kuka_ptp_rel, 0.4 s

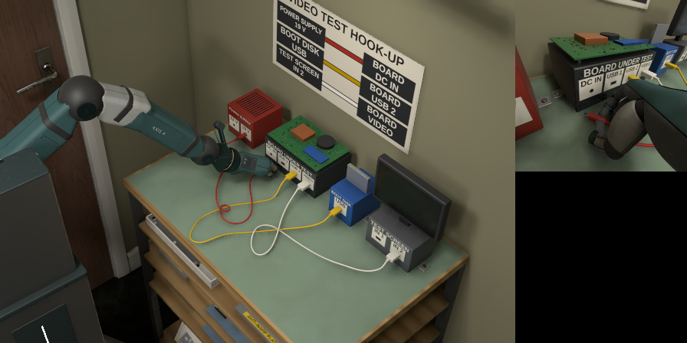R joints 105 46 92 -8 49, -85 -688 -4, 35 -45 -82, -79 -62 0, 0, tips 18 35 105, 19 57 107, 7 43 70. Torso joints 571. Base. Camera -1228 176 1382, 58 -43 -70, -60 -80 0

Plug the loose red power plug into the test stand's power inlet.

PTP_REL {A1 0.10, A2 -0.90, A3 0.43, A4 0.66, A5 0.72}
GRIP(0.0)
SET_thumb({thumb_x 0.8, thumb_y 2.0, thumb_z -0.8})
SET_index({index_x 0.7, index_y -1.7, index_z -0.7})
SET_middle({middle_x 0.1, middle_y 0.1, middle_z -4.2})
